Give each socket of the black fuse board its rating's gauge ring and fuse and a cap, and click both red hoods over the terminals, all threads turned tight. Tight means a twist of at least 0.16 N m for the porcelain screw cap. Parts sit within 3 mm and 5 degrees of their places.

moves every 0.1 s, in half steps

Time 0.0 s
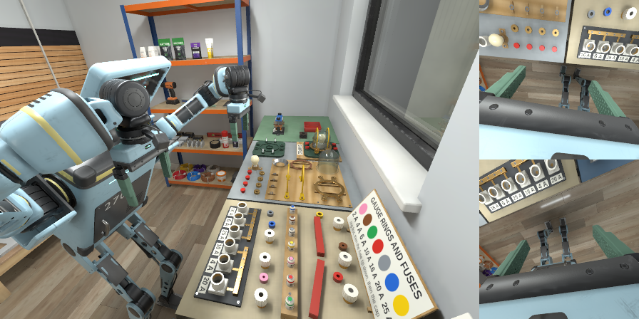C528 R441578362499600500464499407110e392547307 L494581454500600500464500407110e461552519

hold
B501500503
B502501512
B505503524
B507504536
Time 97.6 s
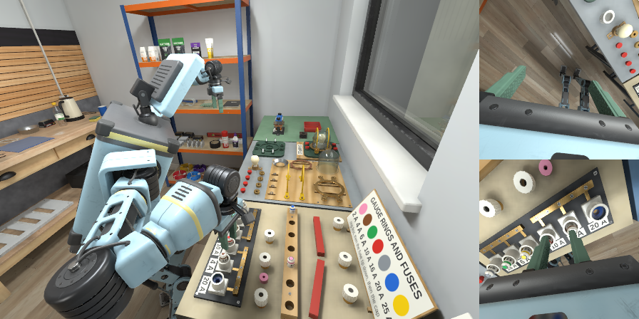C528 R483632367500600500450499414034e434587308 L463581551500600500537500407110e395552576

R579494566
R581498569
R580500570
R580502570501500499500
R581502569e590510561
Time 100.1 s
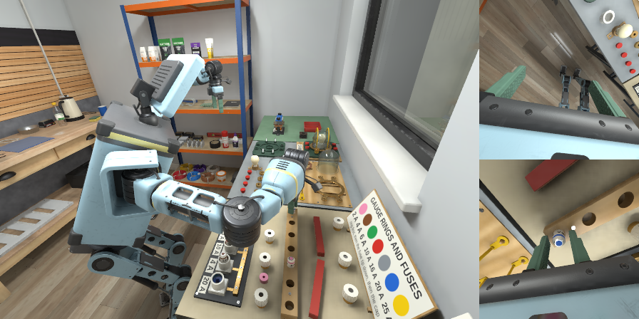C528 R541647416500600500450500414034e494600355 L463581551500600500537500407110e395552576

hold
R500500500500500500466
R500500500
hold
hold
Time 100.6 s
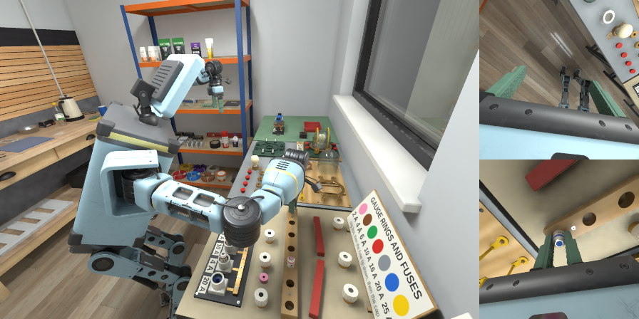C528 R541647416500600500450500414019e494600355 L463581551500600500537500407110e395552576

hold
hold
R500486500
R499470499
R496452496
R488446487e495472486
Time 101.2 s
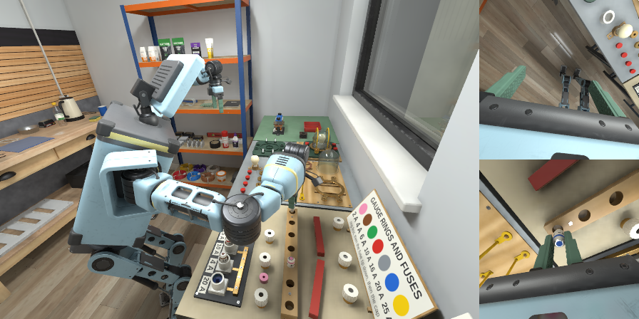C528 R540639416500600500450500414019e494598355 L463581551500600500537500407110e395552576

R467452465
R446466443
R434480430
R429488427
R427492426
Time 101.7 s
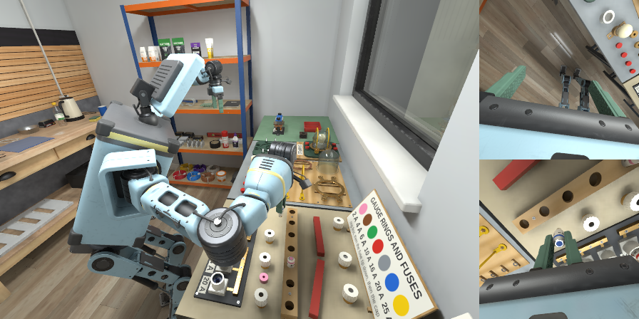C528 R525632399500600500450500414019e484594338 L463581551500600500537500407110e395552577

R427492426499500501500
R429494424
R429494424
R429494424500500503500
R427494426
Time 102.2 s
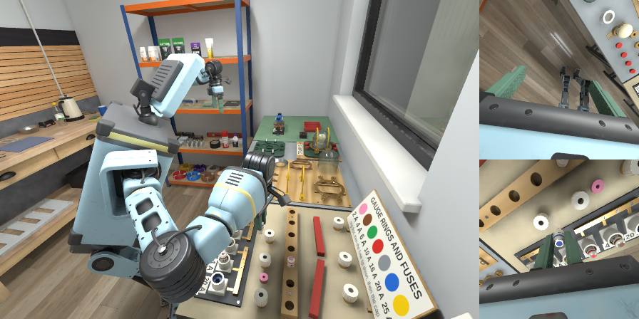C528 R507631381500600499450499414019e463591319 L463581551500600500537500407110e395552577

R427492426499500501500
R429492424
R429492424e387486461
R429492424e385496471
R429496424e379496479
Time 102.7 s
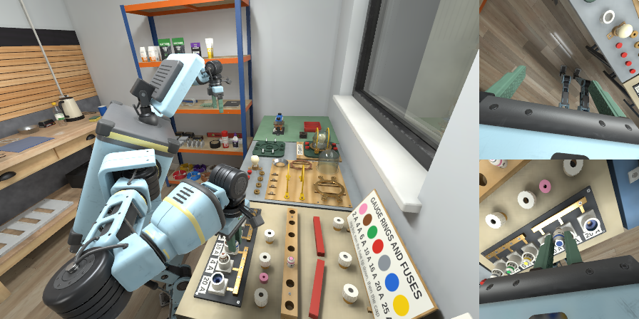C528 R486628359500600499450499414019e434587308 L463581551500600500537500407110e395552577

R431502430e384494491
R442518442
R460532458
R481536477
R495532491
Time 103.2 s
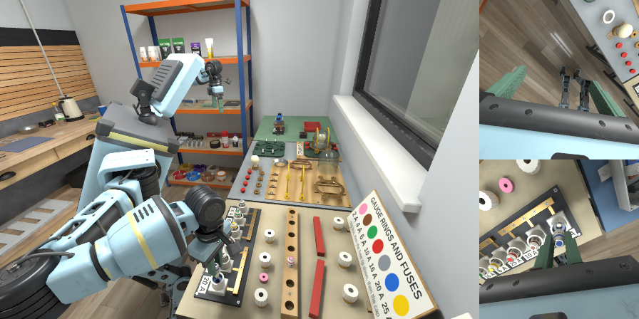C528 R475634347499600499450499414019e410586307 L463581551500600500537500407110e395552577

R499518499
R500506500
hold
hold
R500504500
R500510500
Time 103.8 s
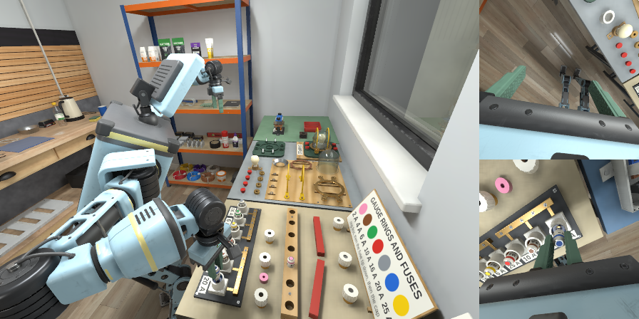C528 R475637347499600499449499414019e409586307 L463581551500600500537500407110e395552577

R500516500
R500518500
R500522500
R499524501
R500526500e503506500
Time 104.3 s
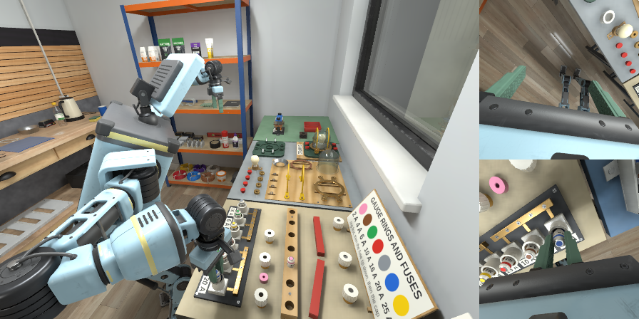C528 R475641347500600499449499414019e409585307 L463581551500600500537500407110e395552577

R500528500
R500522500
hold
hold
R500510500
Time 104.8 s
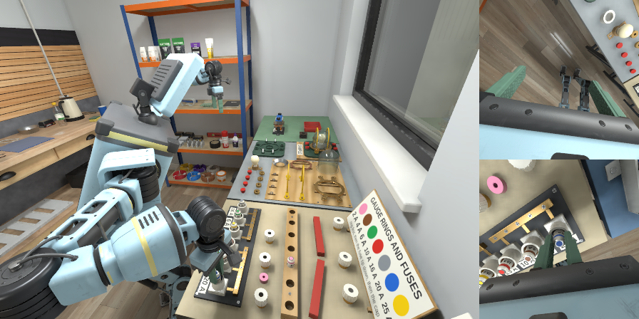C528 R475642347500600499449499414019e409586307 L463581552500600500537500407110e395552577

R500502500
R500500500
R500500500500500500511
hold
hold
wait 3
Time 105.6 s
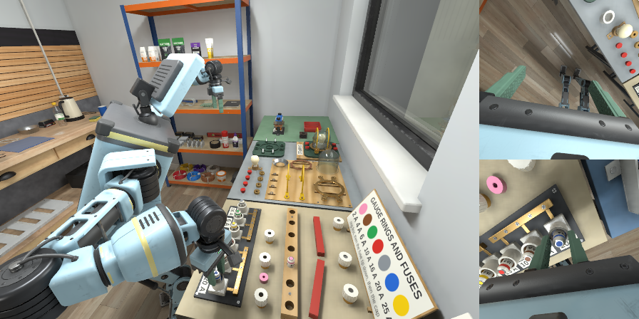C528 R475642347499600499449499414030e409586307 L463581551500600500537500407110e395552577

R500484500
R501470501500500500516
R507458507
R518454519e540506498
R540468539e574508496
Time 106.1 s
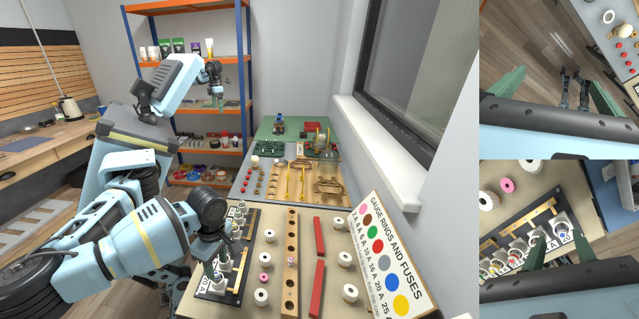C528 R476635348499600499449499414046e413586307 L463581551500600500537500407110e395552577

R561486558e605504500
R570500571e620504508
R573508574e625510519
R573510574e619514528
R574510573
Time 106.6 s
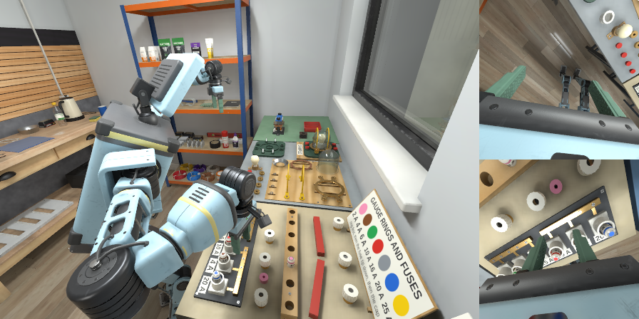C528 R494633367499600499449498414046e444588310 L463581551500600500537500407110e395552577

R574512573501500499500
R573512571
R567522568
R559532560
R539534538
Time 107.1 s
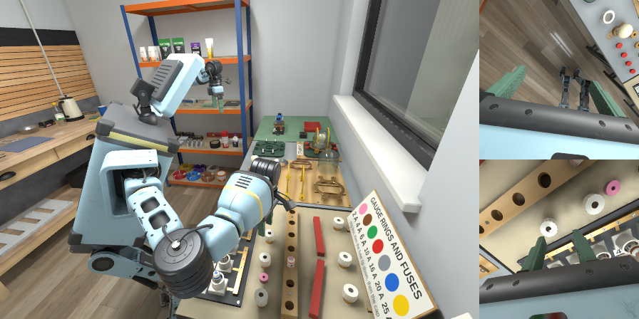C528 R511637384499600499449499414046e469593323 L463581551500600500537500407110e395552577

R516530517
R504518504
hold
hold
hold
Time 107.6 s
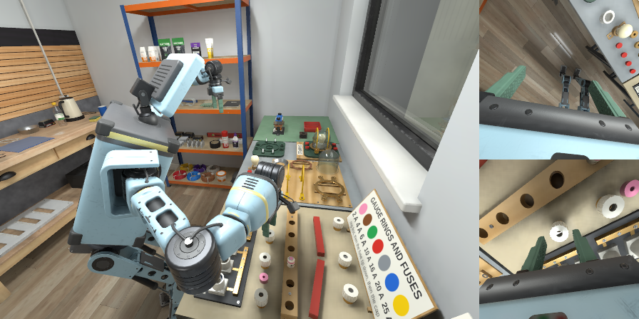C528 R515643388500600499449499414046e471594325 L463581551500600500537500407110e395552577

R501512499
R500524497
R500530497
R500526500
R500522500
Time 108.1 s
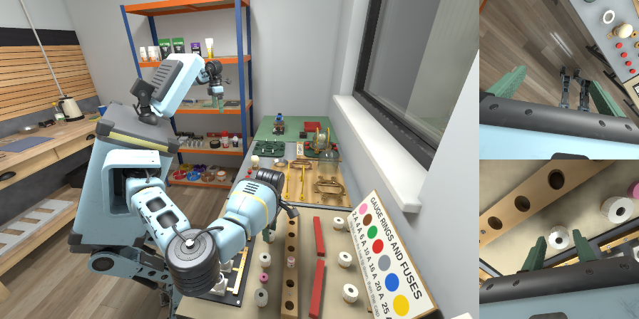C528 R515649388500600499449499414046e471595325 L463581551500600500537500407110e395552577

R500516500
R500508500
hold
hold
R500500500501500501460
R500500500501500501460
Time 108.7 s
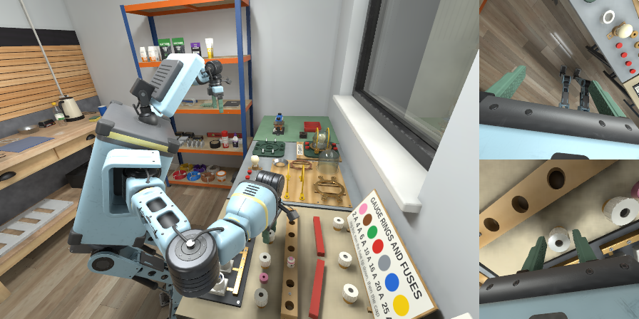C528 R515650388499600500449499414039e471596325 L463581551500600500537500407110e395552577

R500500500500500500460
hold
hold
hold
R500486500
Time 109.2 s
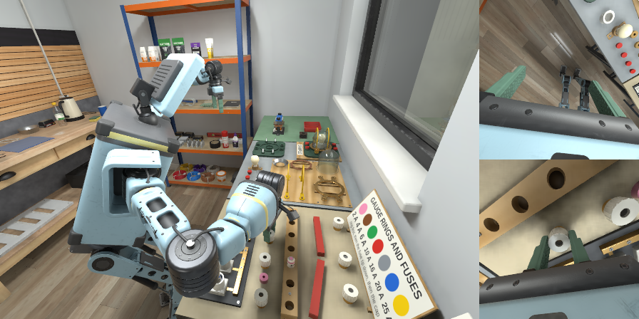C528 R515650388499600500449499414033e471596325 L463581551500600500537500407110e395552577

R497472503500496500500
R493460513500486500500
R485452525500474500500
R478454535500458500500
R473462542500444500500e519488515
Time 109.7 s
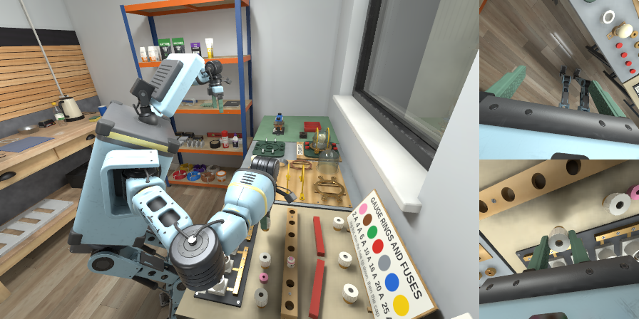C528 R512640392500600500467500406033e473594326 L463581551500600500537500407110e395552577

R469470546500434500500
R468472547500432500500
R468476547500432500500
R469476549500432500500
R469476549499432501500
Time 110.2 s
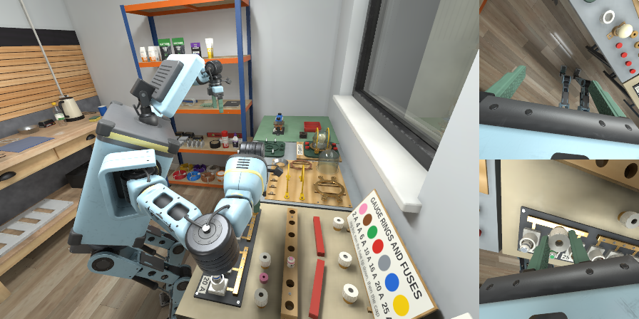C528 R503632406500600499535499406033e480593333 L463581551500600500537500407110e395552576

R467476550499432501500
R467476550501432501500
R467480550501434501500e530492540
R469490549500442500500e528490542
R472500546500454500500
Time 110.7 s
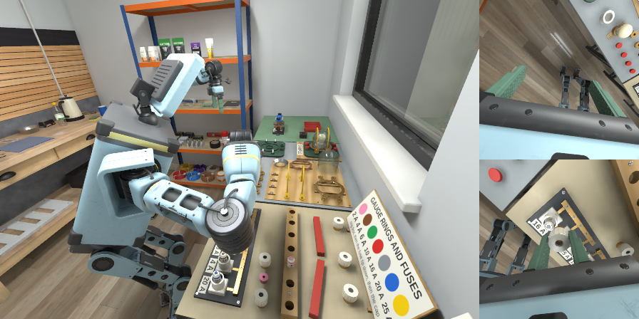C528 R494627419500600499581500442033e488591344 L463581551500600500537500407110e395552576

R479512531500470500500
R490520515500486500500
R496514504501496501500
R499506501
R500500500500500500500
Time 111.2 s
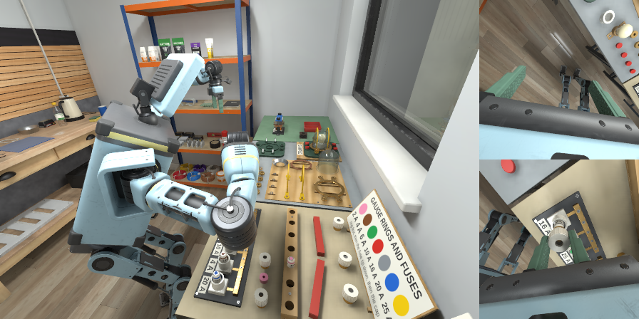C528 R492630422499600500587500450033e490593347 L463581551500600500537500407110e395552577

hold
R500500500
R500510500500498500500
R501520501500494500500
R501526501500494500500
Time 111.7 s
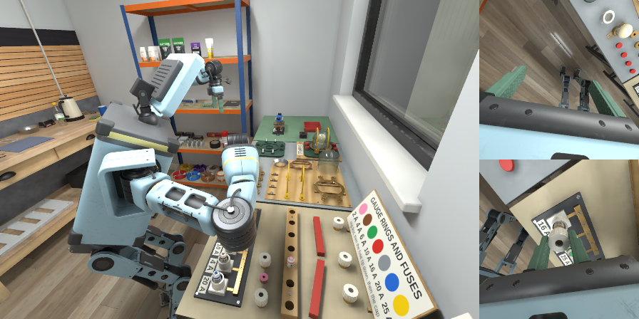C528 R492633423499600499588500453033e490594347 L463581551500600500537500407110e395552577

R500526500500494500500
R499522499500494500500
R500518500500494500500
R500512500500496500500
R500508500500506500500
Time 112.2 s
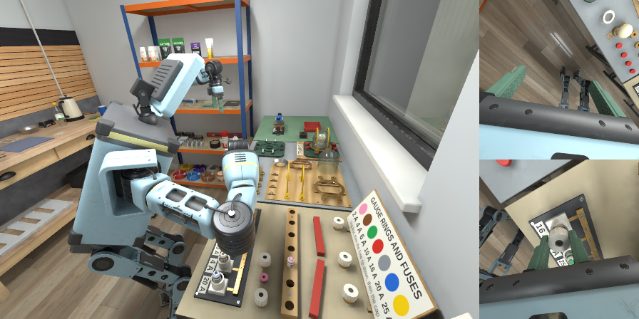C528 R492638423499600499590500456033e490596347 L463581551500600500537500407110e395552577

R500504500500546500500
R500502500500588500500
R500502500500608500500e500496500
R500502500500612500500
R500502500501612499500
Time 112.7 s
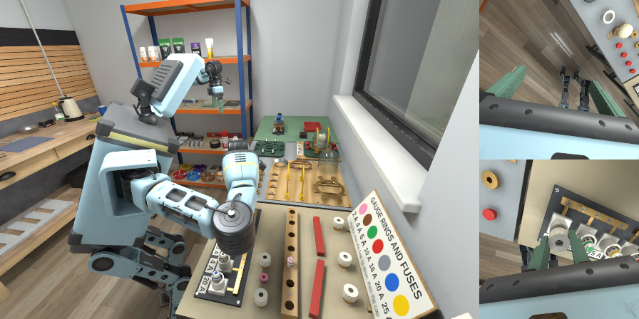C528 R492638422499600499527500404033e490596347 L463581551500600500537500407110e395552577

R500502500500612500500
R500502500500614500500e500496500
R500502500500614500500
R500502500500612500500
R500502500500612500500
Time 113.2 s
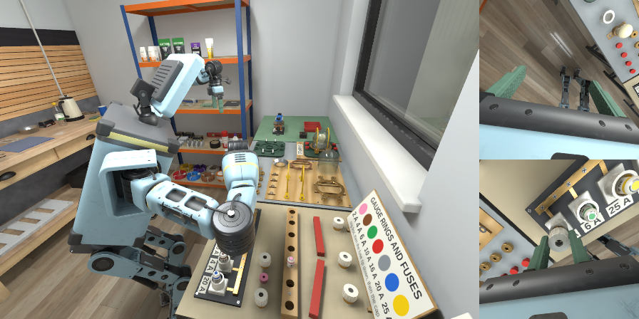C528 R492638422499600500430499428033e490596346 L463581551500600500537500407110e395552577

R500502500500612500500e500494503
R501502501500614500500
R501502501500614500500
R501502501500612500500
R501502501500612500500e500496497
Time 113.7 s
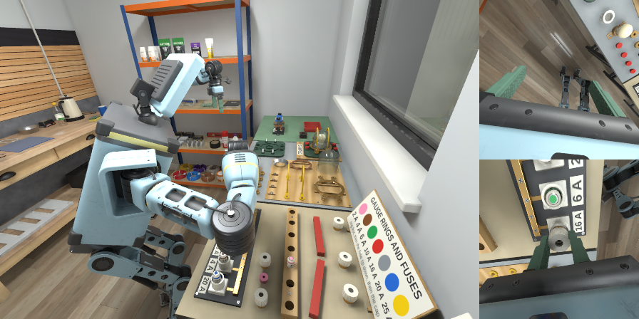C528 R492638422499600500403500524033e490596346 L463581551500600500537500407110e395552577

R501502501500612500500
R501502501500614500500
R501502501500614500500
R501502501500612500500e500496500
R501502501500612500500
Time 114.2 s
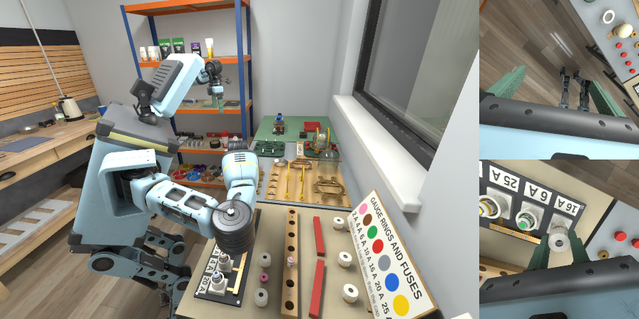C528 R492638422500600500463500593033e490595346 L463581551500600500537500407110e395552576

R501502501500614500500
R501502501500614500500
R501502501500612500500e500496497
R501502501500612500500
R501502501500614500500
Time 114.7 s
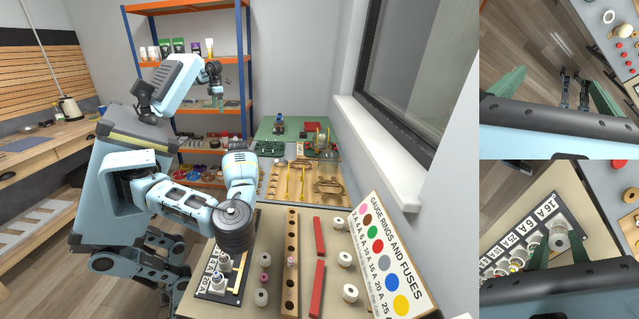C528 R492639423500600499569501572033e490595346 L463581551500600500537500407110e395552577

R501502501500606500500
R500502500500566500500
R500502500500526500500
hold
hold
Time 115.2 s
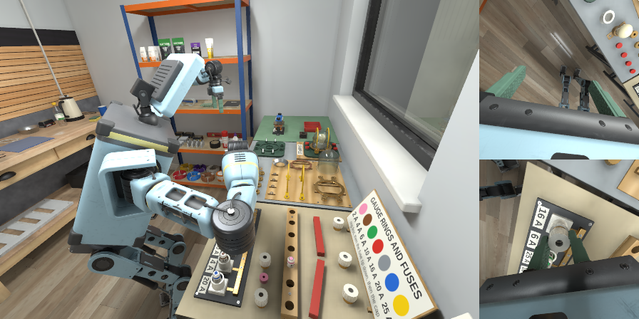C528 R492639423500600499592501538033e490595346 L463581551500600500537500407110e395552577

R500502500500452500510e500494500
R500502500500406500509
R500502500500386500500
R500500500500386500500
R500500500500388500500e500498500
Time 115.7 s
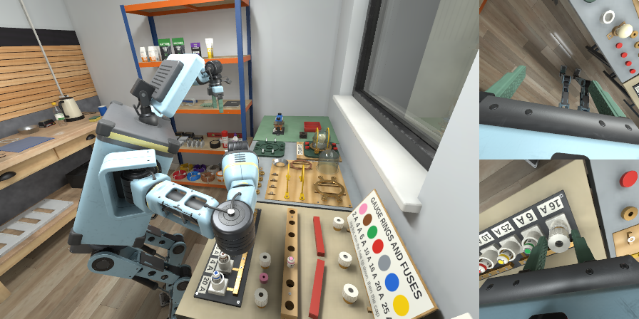C528 R492639423500600500541501591042e490595346 L463581551500600500537500407110e395552577

R500500500500388500500
R503498500500388500500
R501500501500386500500
R500500500500386500500e500498500
R499500499500388500500
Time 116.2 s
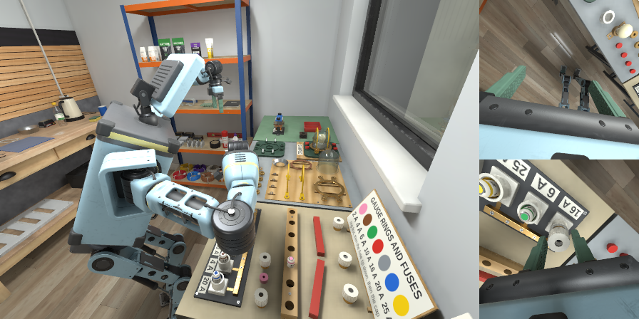C528 R492639423500600499441500581042e490595346 L463581551500600500537500407110e395552576

R500500500500388500500
R500500500500388500500
R500500500500386500500e499498496
R500500500500386500500
R500500500500388500500
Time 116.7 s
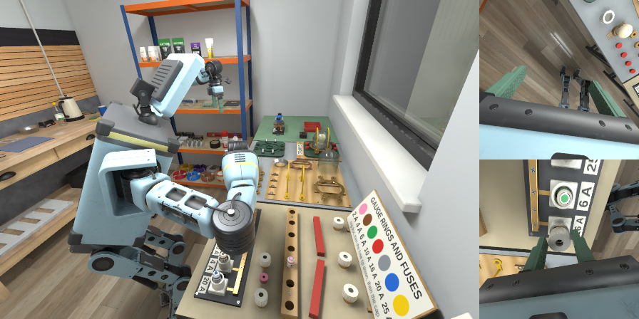C528 R492639423500600499402500479042e490595346 L463581551500600500537500407110e395552577

R500502500500388500500
R500500500500388500500
R500500500500388500500e500496500
R500500500500388500500
R500500500500386500500
